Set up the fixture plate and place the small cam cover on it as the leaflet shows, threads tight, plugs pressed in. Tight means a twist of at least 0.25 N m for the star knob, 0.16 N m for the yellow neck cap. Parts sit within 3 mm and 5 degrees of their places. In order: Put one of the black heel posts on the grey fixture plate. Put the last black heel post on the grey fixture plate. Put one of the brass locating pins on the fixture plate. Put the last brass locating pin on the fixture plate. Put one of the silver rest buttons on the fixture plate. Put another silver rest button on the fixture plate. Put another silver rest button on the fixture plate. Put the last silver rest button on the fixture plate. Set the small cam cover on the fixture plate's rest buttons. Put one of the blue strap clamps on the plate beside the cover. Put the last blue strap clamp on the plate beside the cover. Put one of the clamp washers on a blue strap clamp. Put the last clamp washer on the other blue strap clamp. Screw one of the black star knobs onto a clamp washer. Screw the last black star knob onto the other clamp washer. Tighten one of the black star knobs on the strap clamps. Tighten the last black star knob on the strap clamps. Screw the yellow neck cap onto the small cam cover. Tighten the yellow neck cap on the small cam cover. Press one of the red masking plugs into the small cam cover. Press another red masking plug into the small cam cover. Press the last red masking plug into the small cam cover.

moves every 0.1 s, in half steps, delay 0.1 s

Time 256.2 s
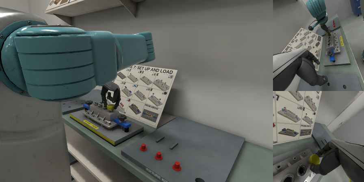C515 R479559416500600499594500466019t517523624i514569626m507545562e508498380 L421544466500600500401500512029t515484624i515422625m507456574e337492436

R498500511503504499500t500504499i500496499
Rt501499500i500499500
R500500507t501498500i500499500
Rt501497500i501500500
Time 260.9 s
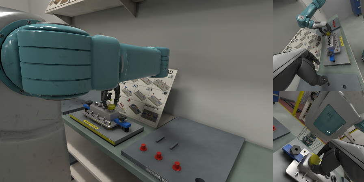C515 R479560418500600500424500435018t515523624i515569625m506544570e524507371 L421544466500600500401500512029t515484624i515422625m507456574e337492436

R501500498500604500500m500500497e579494430
R501500498500606500500m500500497
R499500497501606503500e562478429
R499500497501600503500t505520495i502482495m500500497
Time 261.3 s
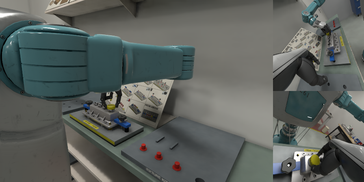C515 R479560418501600500400501496018t513523624i516569625m506544567e536506360 L421544466500600500401500512029t515484624i515422625m507456574e337492436

R497500498501588503500e527446458
R497502498500578500500
R495502497500574500500t506521495m500501498
R496502495499570502500e498460492
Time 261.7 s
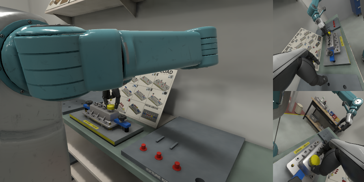C515 R480560418501600500424501565019t513522624i516568625m506544564e542492350 L421544466500600500401500512029t515484624i515422625m507456574e337492436

R493502496499566502500e498488499
R493502496500572500500e499508506
R492502498501580498500t509521495e491510520
R492502498503588499500e475512539
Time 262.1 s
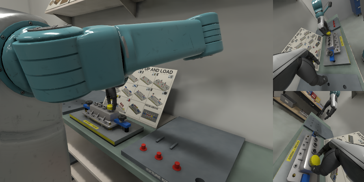C515 R480560418500600499460501592019t511523624i516568625m506545562e542491349 L422544466500600500401500512029t515484624i515422625m507456574e337492436

R491502499502596501500e462510554
R491502499500602500500e447506569
R490502501500604500500e434506575
R492502502501604498500e425512574
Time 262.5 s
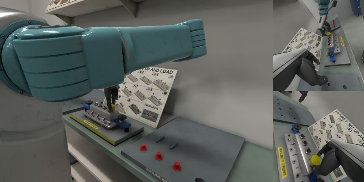C515 R480560418500600500529501596019t512523624i516569625m506545562e535493359 L422544466500600500401500512029t515484624i515422625m507456574e337492436

R491502504501606498500t510521495i502482495
R491502504499606497500e417514563
R491502504498604499500e412480553
R493502505501604498500e417462540
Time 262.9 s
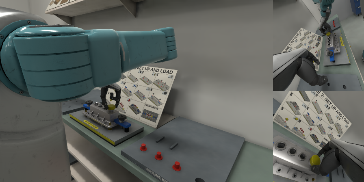C515 R480560417500600500588501547019t513523624i515569625m506545562e521495373 L422544466500600500401500512029t515484624i515422625m507456574e337492436

R493500508501606498500e432504534
R495500509501596498500e460554525
R496502507500558500500e483552513
R497502505500522500500t511518495e493520505
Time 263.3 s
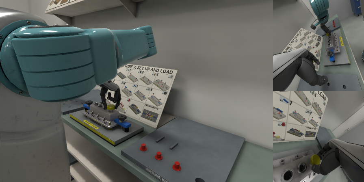C515 R479560417500600500595500470018t511525624i515571626m506545562e508498380 L421544466500600500401500512029t515484624i515422625m507456574e337492436

hold
Rt513518495
hold
hold
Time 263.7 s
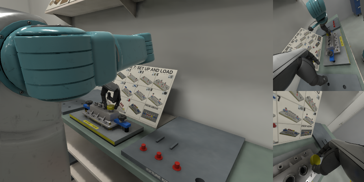C515 R479560417500600499594500466017t511525624i515571626m506545562e508499380 L421544466500600500401500512029t515484624i515422625m507456574e337492436

R499502506502512501500
R499502506502522501500e487500506
R499500506500518500500
hold
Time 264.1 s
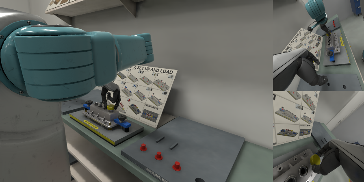C515 R479560417500600500591500459018t512525624i515571626m506545562e507499380 L421544466500600500401500512029t515484624i515422625m507456574e337492436

hold
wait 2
R499500502500500500500
hold
Rt513518495i501479494
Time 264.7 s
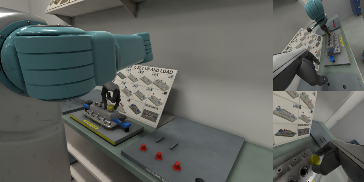C515 R479560417500600499591500458018t512525624i516571626m506545562e506498381 L421544466500600500401500512029t515484624i515422625m507456574e337492436

hold
R500500500500500500500
Ri502481495
hold
hold
